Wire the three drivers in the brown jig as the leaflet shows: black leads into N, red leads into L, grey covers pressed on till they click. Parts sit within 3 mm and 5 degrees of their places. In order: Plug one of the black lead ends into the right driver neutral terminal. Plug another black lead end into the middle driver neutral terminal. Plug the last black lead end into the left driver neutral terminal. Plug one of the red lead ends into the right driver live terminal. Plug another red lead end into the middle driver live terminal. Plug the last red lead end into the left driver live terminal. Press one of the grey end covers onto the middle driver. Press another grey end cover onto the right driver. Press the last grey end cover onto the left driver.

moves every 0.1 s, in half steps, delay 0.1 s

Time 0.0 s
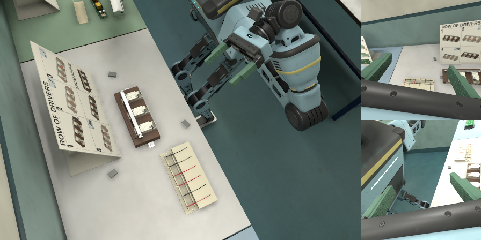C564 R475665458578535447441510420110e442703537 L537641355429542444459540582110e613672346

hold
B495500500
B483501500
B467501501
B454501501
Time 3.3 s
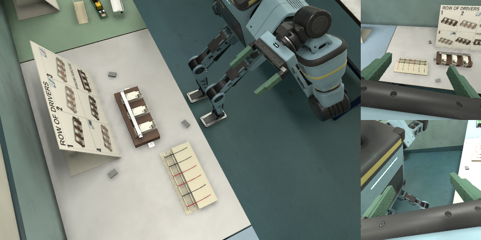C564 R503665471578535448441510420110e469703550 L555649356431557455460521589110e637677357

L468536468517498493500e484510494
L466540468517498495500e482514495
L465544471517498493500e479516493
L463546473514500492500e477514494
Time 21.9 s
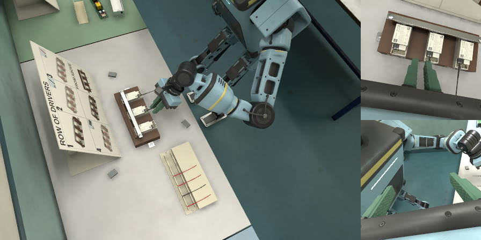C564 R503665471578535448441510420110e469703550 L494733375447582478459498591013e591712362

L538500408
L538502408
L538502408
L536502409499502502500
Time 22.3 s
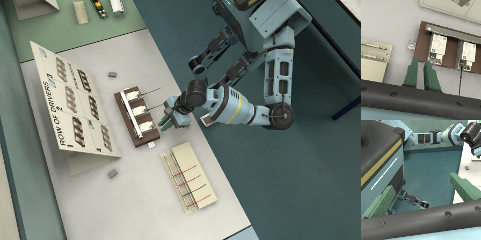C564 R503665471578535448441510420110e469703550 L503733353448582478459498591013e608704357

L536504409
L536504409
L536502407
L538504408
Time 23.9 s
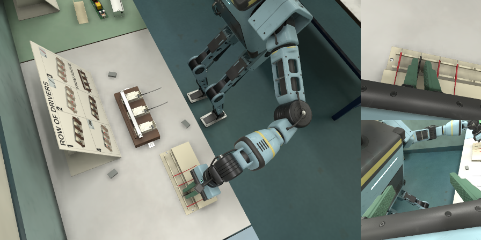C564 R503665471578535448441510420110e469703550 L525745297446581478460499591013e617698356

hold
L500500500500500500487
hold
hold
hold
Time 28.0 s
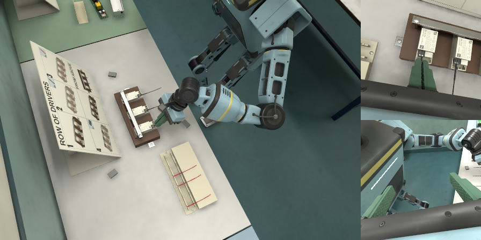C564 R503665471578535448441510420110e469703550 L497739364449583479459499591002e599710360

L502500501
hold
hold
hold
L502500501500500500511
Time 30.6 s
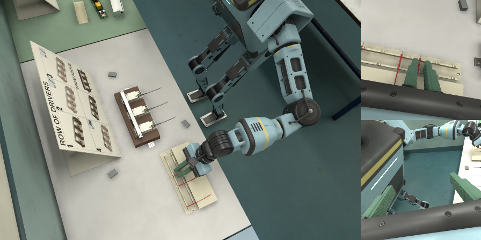C564 R503665471578535448441510420110e469703550 L517744316439575474459498591013e623696356

hold
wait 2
L500502500
L500504500501500502497
hold
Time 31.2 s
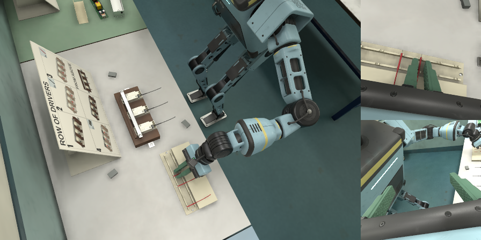C564 R503665471578535448441510420110e469703550 L517745315439575474459498591013e623696357

hold
hold
L500500500500500500490
hold
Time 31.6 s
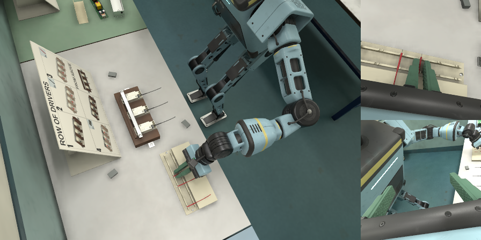C564 R503665471578535448441510420110e469703550 L517745315439575474459498591010e623696357

hold
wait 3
L501490502
L501478502
L497460505
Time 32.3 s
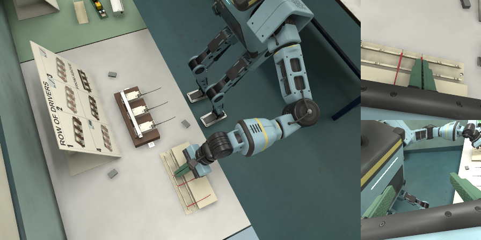C564 R503665471578535448441510420110e469703550 L517744316439575474459498591001e624695356

L495446512502500501500
L486444537509500504500
L477452567516502506500
L472470585521502509500
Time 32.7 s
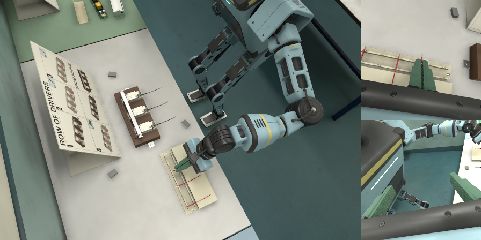C564 R503665471578535448441510420110e469703550 L515734319438575476459494591001e624693356

L471488594524500510500
L469500596526500511500
L469500596526500511500
L470502598526500509500e490518503
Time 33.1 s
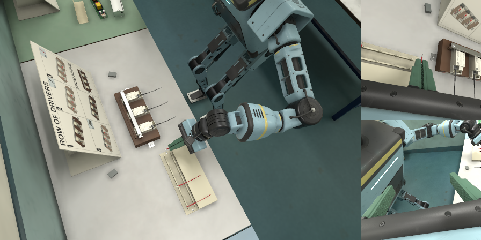C564 R503665471578535448441510420110e469703550 L509730339432573489460476589001e623694356

L469502596524502510500
L469500596524502512500
L471502596526500511500
L469502596526500509500
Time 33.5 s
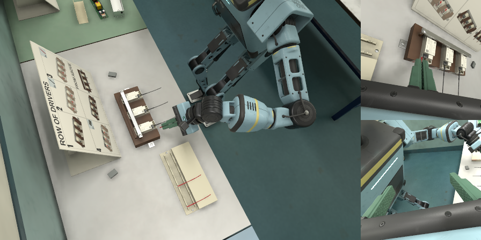C564 R503665471578535448441510420110e469703550 L502730363426567505464454581001e620702358

L469502596524502510500
L469504596524502510500
L471508594524500510500
L470514585521500509500
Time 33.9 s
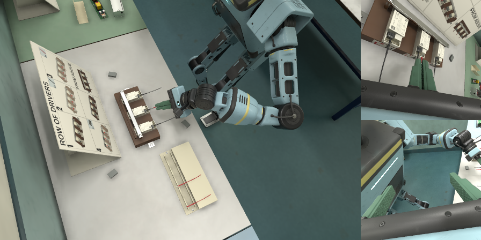C564 R503665471578535448441510420110e469703550 L495730384421559517468438572001e613713362

L470520569517500508500e472544527
L474528547512502505500
L482532526
L491524511502500501500
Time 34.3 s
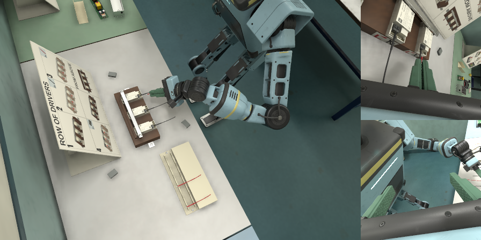C564 R503664471578535448441510420110e469703550 L490734397419554524472429565001e609720366

L495512504
hold
hold
hold
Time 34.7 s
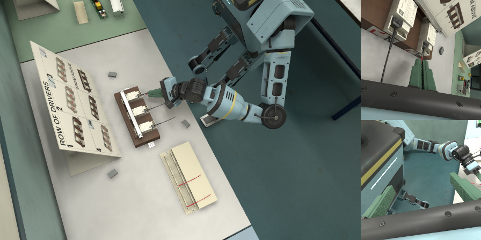C564 R503665471578535448441510420110e469703550 L488737398419553524472428564001e608722368

L486502496
L477504492
L479506493
L491506496
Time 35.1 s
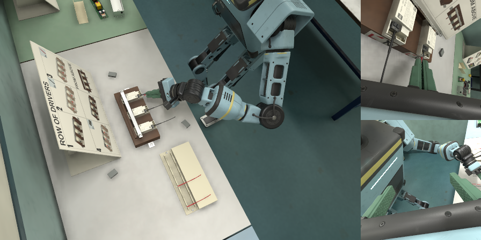C564 R503665471578535448441510420110e469703550 L485738397419553524472428564001e605723368

L493502496
L488500493
L483500492
L483500492
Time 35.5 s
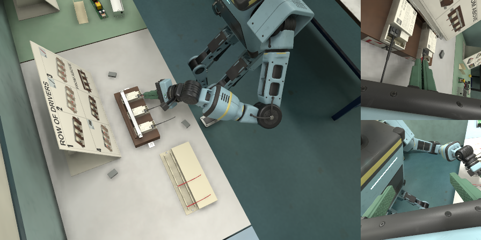C564 R503664471578535448441510420110e469703550 L484738397419553525472428564001e603723368

L486500494
hold
L495500497
L500500500
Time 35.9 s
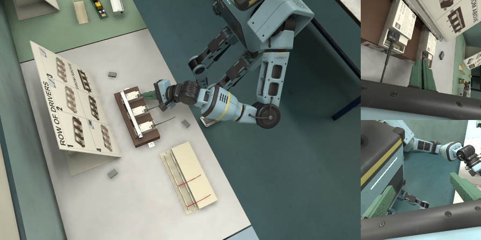C564 R503664471578535448441510420110e469703550 L483738396419553525472428564001e602723368

hold
hold
hold
L500502500
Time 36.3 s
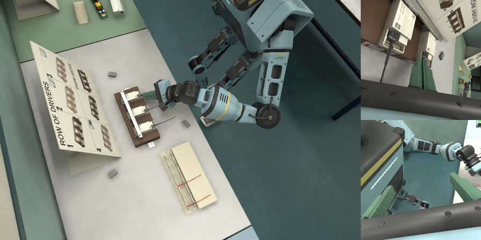C564 R503665471578535448441510420110e469703550 L483738396419553524472428564001e603723368

L500502500500500500512
hold
hold
hold
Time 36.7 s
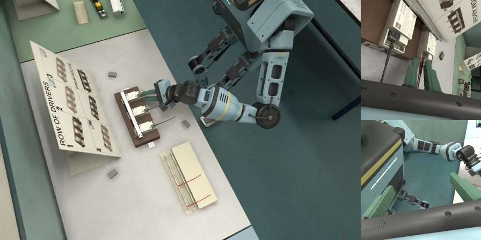C564 R503665471578535448441510420110e469703550 L483738396419553524472428564013e603723369

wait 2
L508492498
L515484496498500499500
L521474494495500495500
L524464489488500493500
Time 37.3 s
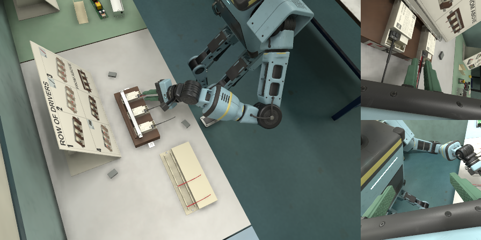C564 R503665471578535448441510420110e469703550 L484737396419553524472429564013e604722368

L525462472480500489500
L526468453475500486500
L530484431475500486500
L534498413478500490500e534448472
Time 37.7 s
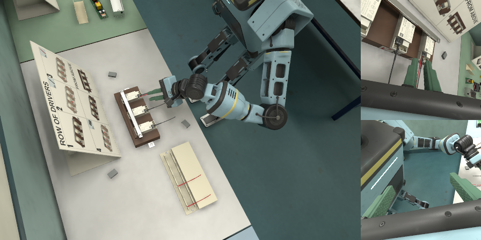C564 R503665471578535448441510420110e469703550 L490729390423562516467441573013e605715363

L535504405479500491500
L537506402481500493500
L537506404481500493500
L537508404481500493500
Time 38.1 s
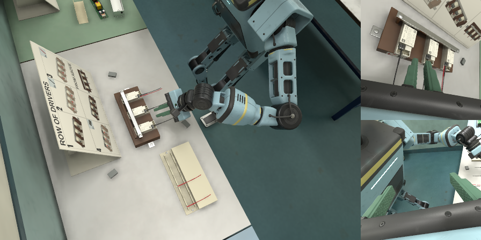C564 R503665471578535448441510420110e469703550 L498730370428569505463456582013e614705358

L537506404481500493500
L537506404482500495500
L537508404482500495500
L537508404481500493500
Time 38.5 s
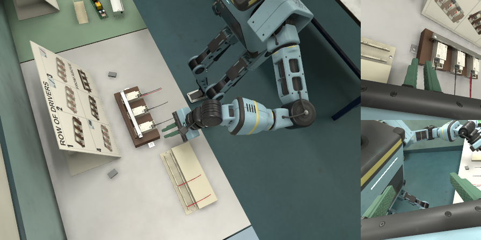C564 R503665471578535448441510420110e469703550 L507732346432573494461471587013e622696356

L537506404481498493500
L535508405481498493500
L535510405481500493500
L535512405482500495500
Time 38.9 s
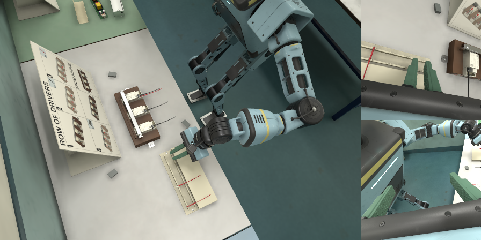C564 R503665471578535448441510420110e469703550 L514734325436575483459486590013e625692356

L532520416484500494500
L526530432486500496500
L515538458491500498500
L507540479
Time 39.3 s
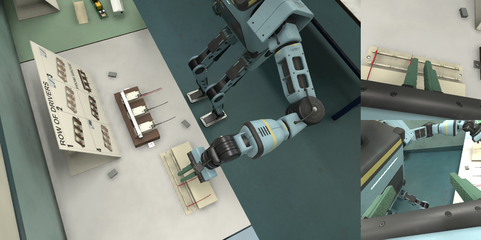C564 R503665471578535448441510420110e469703550 L521739308438574475460497591013e624694356

L500528492499498498500
L498514499
hold
hold
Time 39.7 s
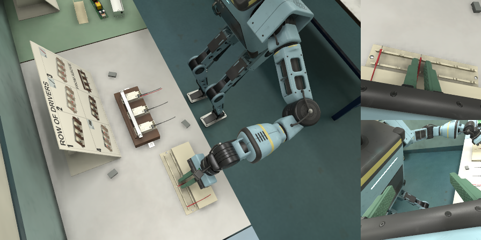C564 R503665471578535448441510420110e469703550 L521745306439575474459498591013e623696356

hold
L502502499
L504502499500500500496
hold
hold
